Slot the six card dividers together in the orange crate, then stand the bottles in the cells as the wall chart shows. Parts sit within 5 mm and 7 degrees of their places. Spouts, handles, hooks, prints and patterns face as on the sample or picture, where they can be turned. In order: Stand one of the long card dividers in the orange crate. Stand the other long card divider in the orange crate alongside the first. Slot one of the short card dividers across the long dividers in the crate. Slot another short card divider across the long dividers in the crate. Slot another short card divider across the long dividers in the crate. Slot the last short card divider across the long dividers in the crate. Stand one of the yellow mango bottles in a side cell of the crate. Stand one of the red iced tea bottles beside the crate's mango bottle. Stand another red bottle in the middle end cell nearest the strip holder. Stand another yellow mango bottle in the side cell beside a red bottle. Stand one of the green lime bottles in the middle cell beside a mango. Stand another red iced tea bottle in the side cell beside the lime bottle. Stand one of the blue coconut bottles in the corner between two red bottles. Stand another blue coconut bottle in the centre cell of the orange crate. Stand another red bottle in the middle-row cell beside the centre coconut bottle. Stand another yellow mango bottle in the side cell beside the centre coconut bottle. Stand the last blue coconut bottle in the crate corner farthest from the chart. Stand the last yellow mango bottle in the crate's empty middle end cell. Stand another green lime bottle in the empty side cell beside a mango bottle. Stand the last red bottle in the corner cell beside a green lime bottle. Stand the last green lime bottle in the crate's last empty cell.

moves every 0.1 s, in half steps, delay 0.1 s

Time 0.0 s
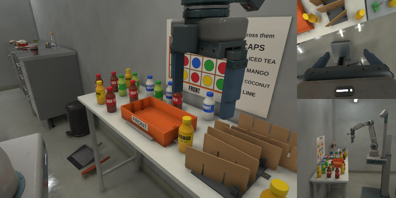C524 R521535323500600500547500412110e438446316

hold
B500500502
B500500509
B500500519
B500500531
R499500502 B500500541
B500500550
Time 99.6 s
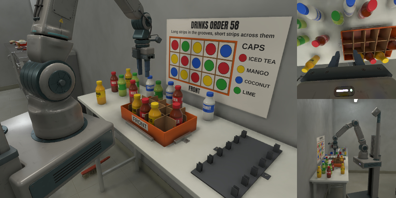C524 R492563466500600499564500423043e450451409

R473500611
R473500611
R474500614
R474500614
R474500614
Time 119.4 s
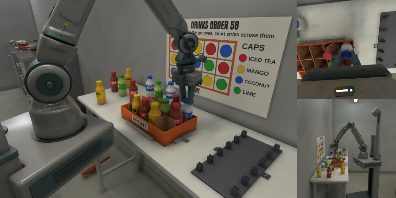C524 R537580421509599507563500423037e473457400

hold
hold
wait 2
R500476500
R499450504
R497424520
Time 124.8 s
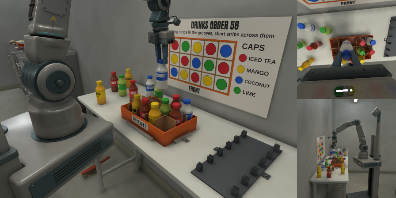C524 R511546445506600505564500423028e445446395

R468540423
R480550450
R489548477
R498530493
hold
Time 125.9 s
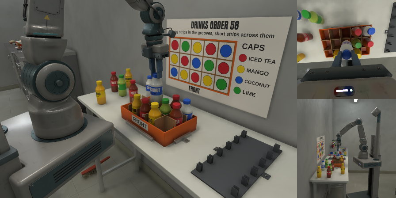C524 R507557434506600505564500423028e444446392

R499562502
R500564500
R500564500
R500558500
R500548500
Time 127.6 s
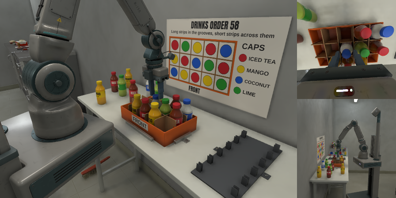C524 R506575435506600505564500423043e452449401

R459454579497502503500
R452478593497500503500
R448496603497500503500
R448500604499500504500
R448500603499500504500
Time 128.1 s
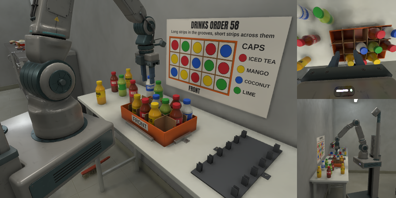C524 R495567456504600502563500423043e447450407

R448500603499500504500
R448500603
R447500602499500502500
R447506600499500504500
R452516591
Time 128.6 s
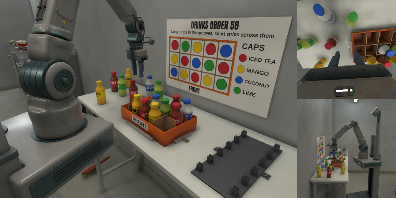C524 R482567481501600501563500423043e446455421

R468530565499500502500
R483536536
R493526513500500500500
hold
R500500500
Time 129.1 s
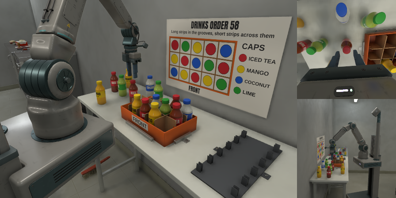C524 R476573493500600500563500423043e446460429

hold
hold
R503514499
R503526497
R503536499
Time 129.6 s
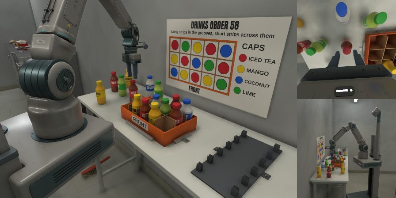C524 R476576493500600500563500423043e447461431

R502532501
R500526500
R501518498
hold
R500502500
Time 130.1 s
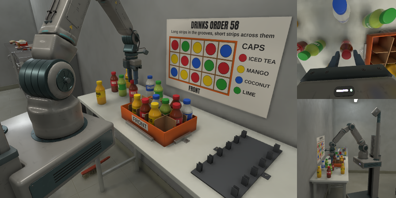C524 R476582493500600500563500423043e448463433

hold
R500500500500500500481
hold
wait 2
R500488500
R500466500
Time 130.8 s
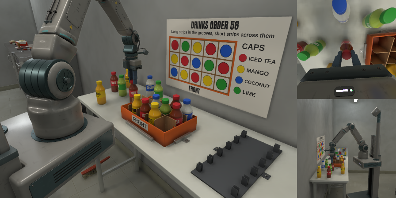C524 R476582493500600500563500423028e448463433

R500436500
R500410500
R501394496
R503390491
R511394476
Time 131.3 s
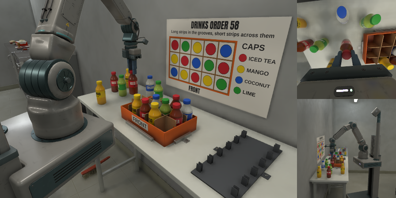C524 R476562492500600500563500423028e444456423

R519404458
R527426435
R535454415
R541482404
R545502399
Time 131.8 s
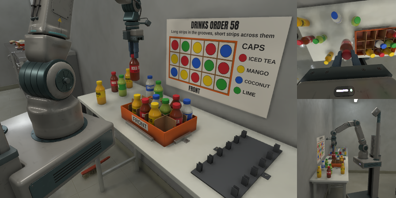C524 R483544478500600500563500423028e442449407

R545514399
R543520398
R541526404
R539534408
R532540429
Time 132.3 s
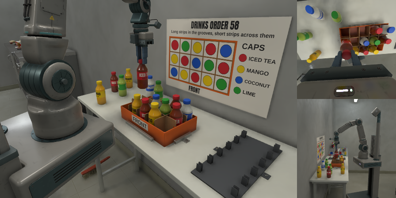C524 R493548453500600500563500423028e441446396

R520542456
R509534482
R502518494500500500500
hold
hold
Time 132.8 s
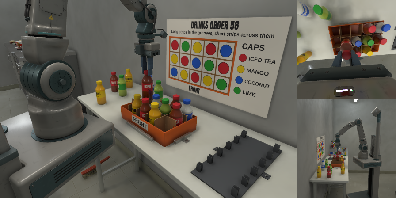C524 R497556445500600500563500423028e443446397

hold
R499516502
R497536501
R498556499
R500562500
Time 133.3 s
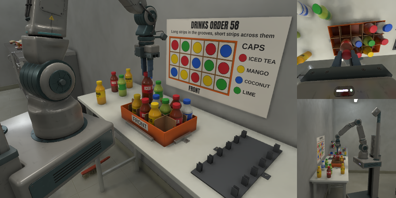C524 R497559445500600500563500423028e444447398

R500564500
R500562500
R500556500
R500548500
R500534500
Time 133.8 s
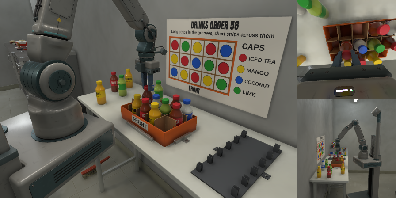C524 R497576445500600500563500423028e452452409

R500524500500500500515
R500512500
R500504500
hold
hold
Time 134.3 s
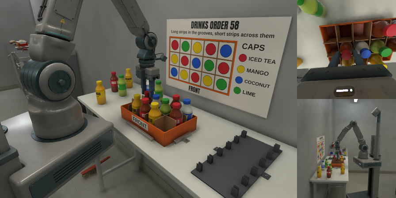C524 R497581445500600500563500423043e454453411

hold
hold
R500476500
R498452506
R490432528503500499500
R482434557503500497500
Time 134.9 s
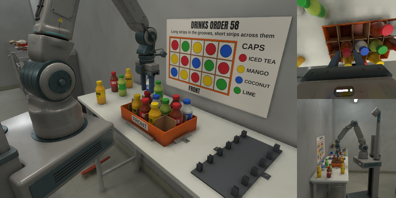C524 R496573447500600501563500422043e450450407

R473454588501500496500
R467480605502500494500
R463498614504500495500
R465500615506500494500
R465500615506500496500
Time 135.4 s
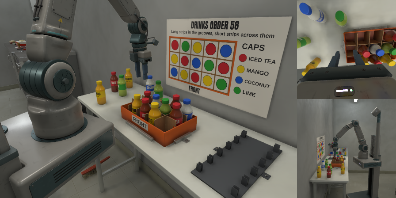C524 R488567472505600503563500422043e446452414

R463500614504500495500
R463500614505500493500e480530561
R464498612506500494500e478532562
R464498612506498494500
R466500613506500494500
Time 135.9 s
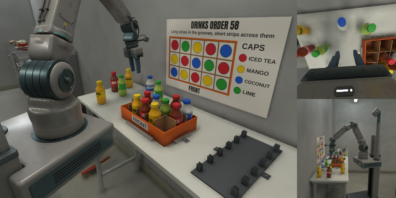C524 R479566501509599507563500423043e441460429

R465500615505500493500
R465500615505500493500
R463498614506500496500
R464500612506500496500
R464498612506500494500
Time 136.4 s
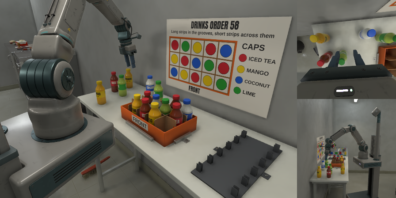C524 R470566529514598511563500422043e437472446

R464502612506500494500
R465508611506498494500
R470518602504498495500
R478530573503500497500
R487538542
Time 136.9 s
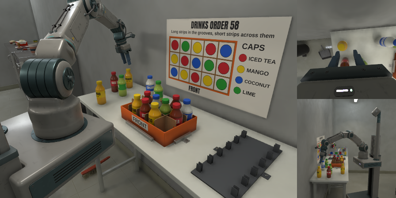C524 R461570554518597514564499423043e434493461

R496526516503500499500
hold
hold
hold
hold
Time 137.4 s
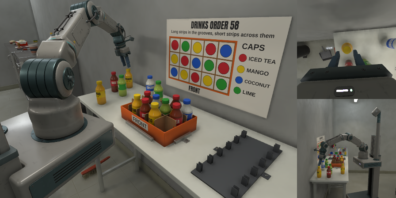C524 R461573556519597515563500423043e434496463

R504512499
R508524501
R509534503
R507532505
R505526504
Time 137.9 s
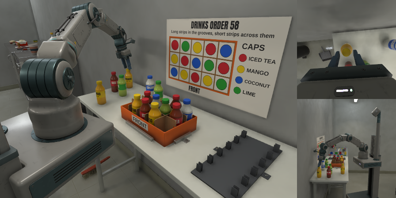C524 R463579557518597515563500423043e435499464

R504516501
R502508501
hold
hold
R500500500502500501481
hold
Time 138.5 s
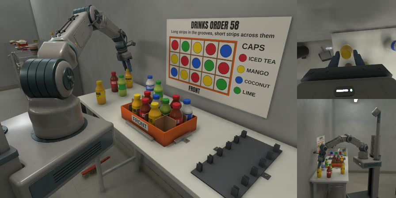C524 R463581557518597515563500423043e435500465

R500500500500500500500
hold
R500486500
R500462500
R500430500
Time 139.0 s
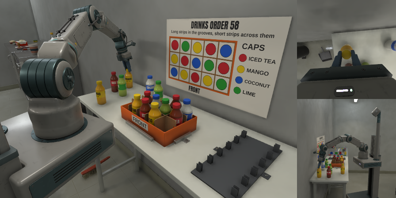C524 R463580557518597515563500423028e435499464

R501404498
R502388494
R507384487
R515390471
R525402449
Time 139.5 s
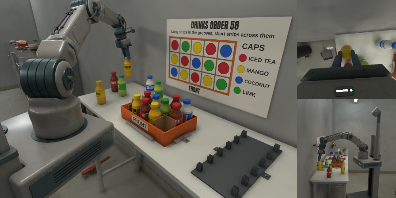C524 R463558556518597515564500423028e435492461

R535422427
R543442409
R548464400
R550480397
R550492395
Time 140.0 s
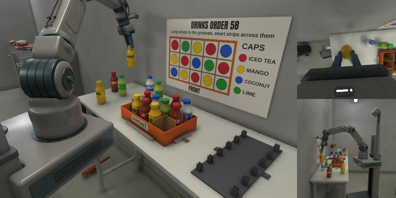C524 R473540536519597516564500423028e437468441

R550500395
R550506395
R550510395
R549512394
R549512394
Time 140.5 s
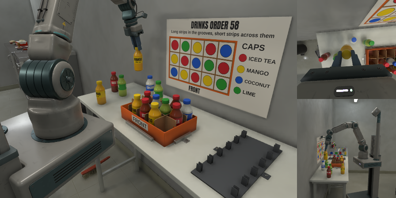C524 R486541510519597516564500423028e440455423

R550512395
R550514395
R550514395
R550512397
R550512397
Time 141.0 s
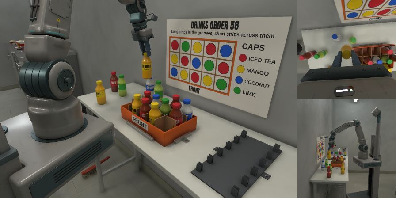C524 R499545483519597516564500423028e442449408

R548512396
R549512394
R550512395
R549516399
R548524402
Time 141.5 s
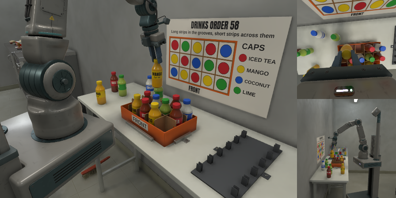C524 R511548457519597516564500423028e443446397

R537532420
R523538449500500500500
R511534476
hold
hold
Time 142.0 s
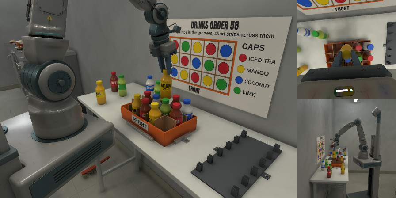C524 R518556443519597516564500423028e446447396

hold
hold
R499518502
R501538503
R499556502
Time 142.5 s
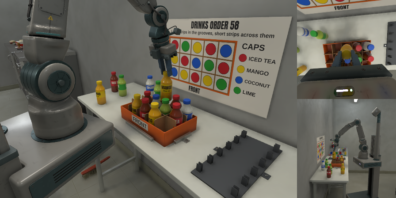C524 R518559443519597516563500423028e448448398

R499562502
R500564500
R500564500
R500556500
R498548499
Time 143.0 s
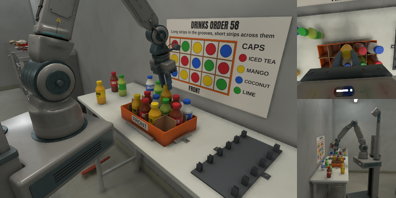C524 R518575444519597515563500423028e456452406

R500536500
R500526500500500500515
R500512500
hold
hold
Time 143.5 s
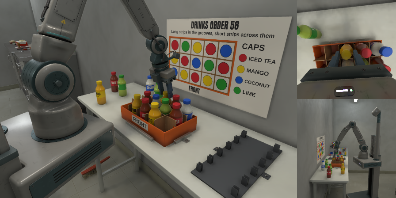C524 R518581444519597515563500423043e459454408

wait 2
R500478500
R499452504
R495428520499500502500
R488422540497500503500
R481436570495500507500
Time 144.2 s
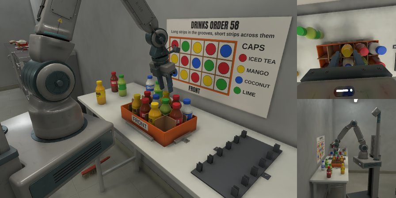C524 R518571446518597515563500423043e452450405

R473460592493500508500
R473484605493500508500
R472496609493500508500
R470498608493500508500
R470500608493500508500e500536572
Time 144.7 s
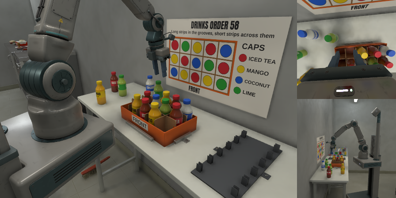C524 R511563469512599510563500423043e450455417

R472500609493500508500e501540575
R472502609495500509500e504544572
R472502609495500509500
R470506608495500509500
R472520602495500509500
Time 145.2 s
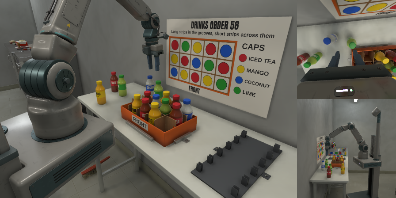C524 R503563496505600503563500423043e451466435

R475536589495498507500
R485546559496498505500
R494544530
R499528508
R499512502
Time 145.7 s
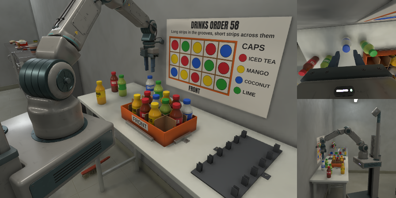C524 R499573512500600500564500423043e454477446

hold
hold
hold
R501512498
R503526497500502500500
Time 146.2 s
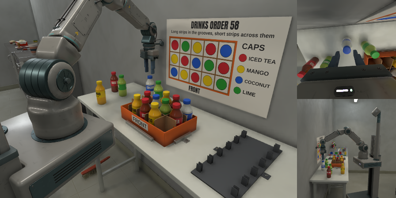C524 R499574513500600500564500423043e454477446

R503536497
R502532501
R500524500
R498518499
hold
